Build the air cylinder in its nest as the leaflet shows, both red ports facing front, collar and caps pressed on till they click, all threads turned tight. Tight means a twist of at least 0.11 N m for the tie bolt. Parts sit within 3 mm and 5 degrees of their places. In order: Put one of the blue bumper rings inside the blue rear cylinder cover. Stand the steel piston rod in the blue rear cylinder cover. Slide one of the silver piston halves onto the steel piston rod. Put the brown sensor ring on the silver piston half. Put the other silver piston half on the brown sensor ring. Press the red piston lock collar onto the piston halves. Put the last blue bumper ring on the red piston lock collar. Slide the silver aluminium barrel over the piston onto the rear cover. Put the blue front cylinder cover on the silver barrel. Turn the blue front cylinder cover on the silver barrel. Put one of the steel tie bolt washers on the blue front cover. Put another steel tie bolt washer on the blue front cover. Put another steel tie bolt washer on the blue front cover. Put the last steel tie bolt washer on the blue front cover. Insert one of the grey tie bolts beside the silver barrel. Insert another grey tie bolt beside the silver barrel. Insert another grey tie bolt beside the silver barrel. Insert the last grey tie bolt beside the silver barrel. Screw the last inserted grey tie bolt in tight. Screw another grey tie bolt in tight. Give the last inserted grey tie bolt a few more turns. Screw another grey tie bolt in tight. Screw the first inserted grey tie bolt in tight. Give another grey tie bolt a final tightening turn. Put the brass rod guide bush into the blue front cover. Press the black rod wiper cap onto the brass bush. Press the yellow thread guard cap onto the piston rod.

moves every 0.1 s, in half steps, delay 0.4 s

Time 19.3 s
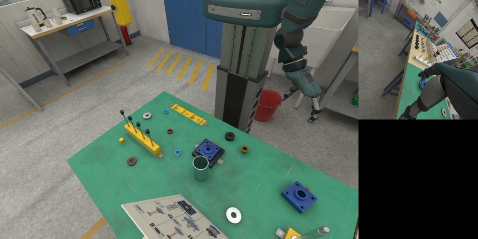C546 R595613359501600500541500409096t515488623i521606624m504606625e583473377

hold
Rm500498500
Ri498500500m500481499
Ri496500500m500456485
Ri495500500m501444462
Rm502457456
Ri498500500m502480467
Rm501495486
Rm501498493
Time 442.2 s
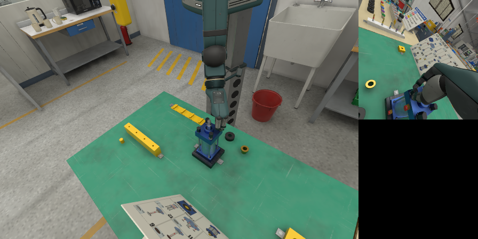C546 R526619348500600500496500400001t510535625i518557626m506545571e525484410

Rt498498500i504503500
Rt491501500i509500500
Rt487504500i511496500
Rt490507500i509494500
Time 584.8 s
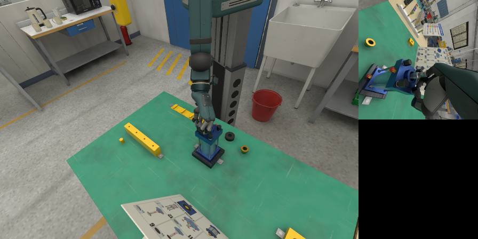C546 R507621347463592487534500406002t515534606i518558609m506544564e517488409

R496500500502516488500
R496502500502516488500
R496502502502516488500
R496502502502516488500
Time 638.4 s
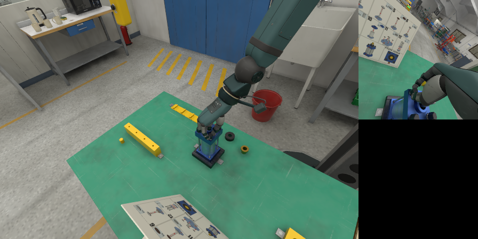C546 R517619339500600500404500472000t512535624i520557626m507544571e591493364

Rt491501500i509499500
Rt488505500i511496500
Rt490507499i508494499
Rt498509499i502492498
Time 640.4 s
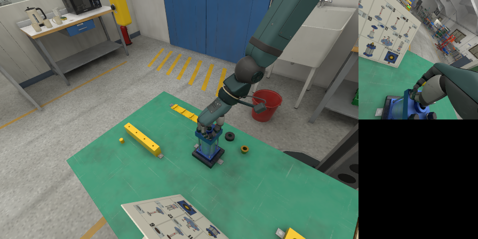C546 R517619339500600500404500472001t515534624i517557626m507544571e591493364

Rt488503500i510497500
Rt489506500i511494500
Rt495508500i506493499
Rt504511499i499489498
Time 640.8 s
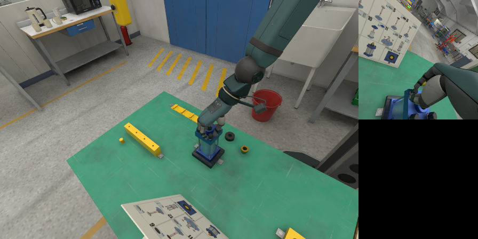C546 R517619339500600500404500472008t516530624i516562626m507544571e591493364

Rt511515497i494485495
Rt512514497i493485495
Rt513509498i495490496
hold
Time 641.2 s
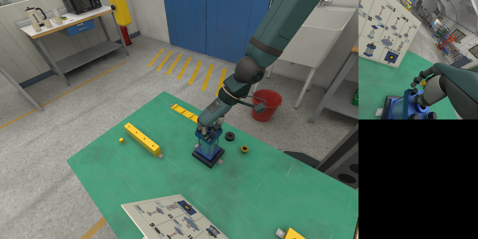C546 R517619339500600500404500472002t503534624i528557626m507544571e591493364

Rt513510497i496489495
Rt512512496i495488494
Rt512514494i495487493
hold
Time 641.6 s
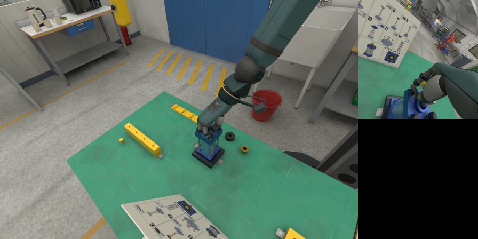C546 R517618339500600500404500472000t507538624i524553626m507544571e591493364

Rt510516494
Rt509517493i500484494
hold
Rt502498499i498503500
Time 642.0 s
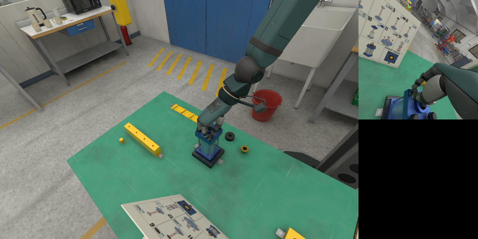C546 R517618339500600500404500472000t510535625i521556626m507544571e591493364

Rt501495500i499505500
Rt498495500i500505500
Rt494498500i505502500
Rt489501500i509499500
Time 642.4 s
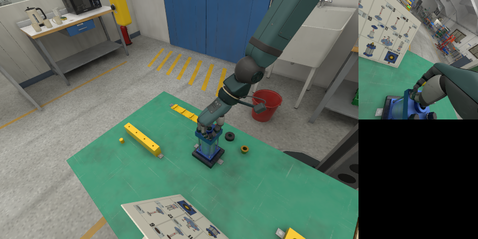C546 R517619339500600500404500472002t516534624i516558626m507544571e591493364

Rt488505500i512495500
Rt492507500i508494500
Rt500510500i501491499
Rt508513498i494486496
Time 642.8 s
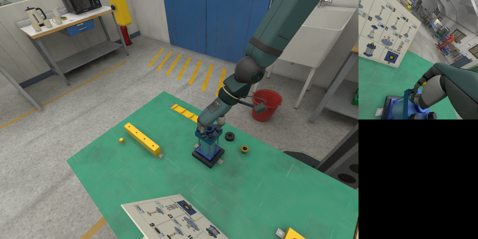C546 R517619339500600500404500472008t516530624i516562626m507544571e591493364

Rt512515497i493484494
Rt513509498i495489496
Ri496490496
Rt513510497i496489495
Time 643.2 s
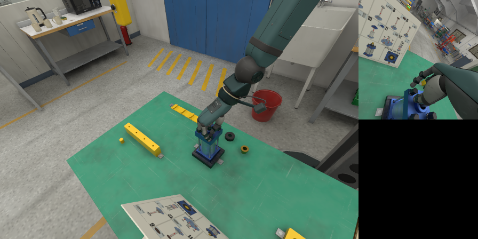C546 R517619339500600500404500472000t504536624i528556626m507544571e591493364

Rt512511496i496488494
Rt512513495i496487494
Rt512514494
R502500502t511516494i498485494
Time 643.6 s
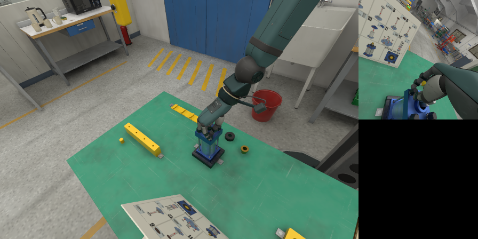C546 R517618339500600500404500472000t507537624i524554626m507544571e591493364

hold
hold
Rt503499500i498502500
Rt502495500i498505500
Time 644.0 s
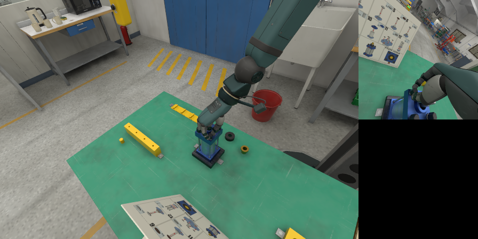C546 R517619339500600500404500472000t511535624i519556626m507544571e591493364

hold
Rt497496499i502503499
Rt491500499i507500499
Rt488504500i511496500
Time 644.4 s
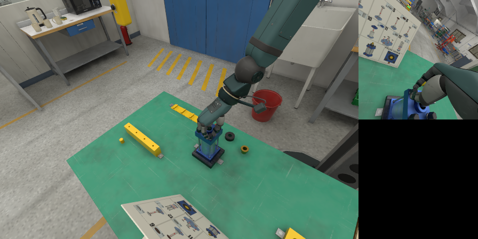C546 R517619339500600500404500472002t515534624i517558626m507544571e591493364

Rt489506500i510494500
Rt496508500i504492499
R500500500t505512499i497488497
Rt511515497i493485495
